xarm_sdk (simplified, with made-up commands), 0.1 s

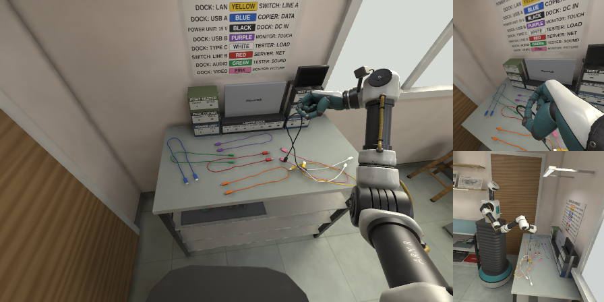R 594 -239 1133, -21 72 -66, 96 28 0, 0, tips 18 39 106, 19 50 108, 7 45 63, -10 43 56, -22 42 51. Base. Head 1 46. Camera 79 -3 1499, 68 2 -73, 2 -100 0
arm.set_servo_cartesian([593.8, -238.8, 1133.4, 179.9, -48.4, 106.4])
arm.set_gripper_position(0)
arm.move_thumb(17.8, 38.6, 106.4)
arm.move_index(19.3, 50.2, 107.9)
arm.move_middle(6.5, 44.8, 62.7)
arm.move_ring(-9.9, 43.1, 56.2)
arm.move_little(-21.6, 41.8, 51.2)
base.move(0.0, 0.0, 0.0)
head.move(1.3, 46.1)

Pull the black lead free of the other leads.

arm.set_servo_cartesian([593.6, -238.5, 1133.6, 179.9, -48.4, 106.4])
arm.move_thumb(20.7, 59.5, 91.8)
arm.move_index(24.5, 30.7, 91.8)
arm.move_middle(6.5, 44.6, 62.9)
arm.move_ring(-10.1, 43.0, 55.9)
arm.move_little(-21.2, 41.8, 51.2)
base.move(0.0, 0.1, 0.0)
head.move(1.3, 46.0)
